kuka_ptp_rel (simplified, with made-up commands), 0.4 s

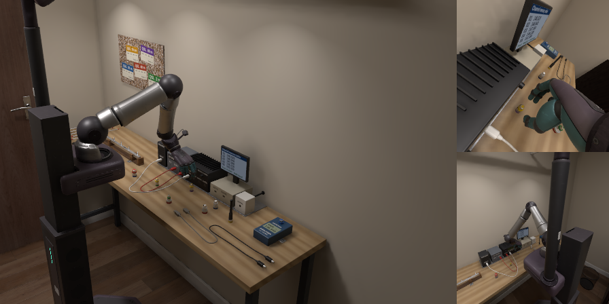R joints 17 64 39 104 87 -71 -15, 513 -9 88, 12 -1 -99, 12 -99 3, 35, tips 15 22 124, 24 72 126, 7 72 125, -10 41 66, -22 39 60. Torso joints 845. Base. Camera -537 -1418 969, 62 67 -40, 74 -67 4

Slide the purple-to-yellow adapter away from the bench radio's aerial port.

PTP_REL {A1 0.63, A2 -0.17, A3 -0.27, A4 0.04, A5 -0.17, A6 0.57, A7 -0.71}
GRIP(34.7)
